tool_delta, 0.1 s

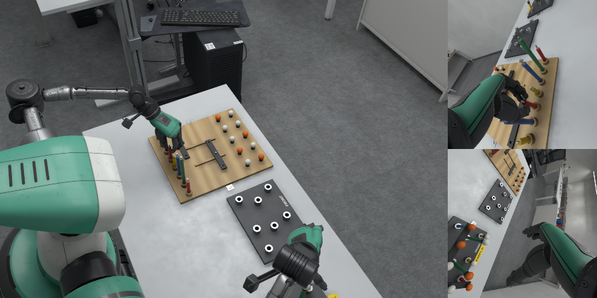R 204 882 396, 54 84 -4, -15 13 98, 96, tips 15 -12 123, 21 106 124, 4 106 125, -13 107 122, -28 104 102. L -182 1136 927, 0 100 0, -92 -1 40, 15, tips 15 -32 125, 23 -62 125, 6 -62 125, -10 -40 66, -21 -39 60. Base. Camera 1211, 0 78 63, 100 -1 0

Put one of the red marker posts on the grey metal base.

R500500500 L500500507500500500491t500495500i500505500m500505500l500500500 B500500500
